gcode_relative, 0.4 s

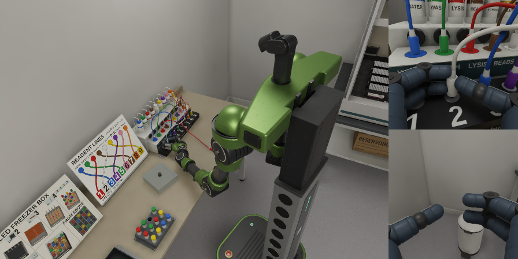R 328 -638 930, 53 -84 -6, -84 -54 8, 22, tips 0 -20 130, 12 19 131, -12 19 131. L 724 16 861, 100 -3 -6, -3 -100 -7, 4, tips 0 10 125, 12 -10 130, -12 -12 130. Base. Camera -358 844 2121, 53 -53 -67, -75 -66 -7

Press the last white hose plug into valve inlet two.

T1 G91 G1 X-1.2 Y0.2 Z0.6 A0.0 B0.0 C0.0 S22.4
T2 G91 G1 X-1.0 Y-0.1 Z-7.5 A0.0 B0.0 C0.0 S0.0
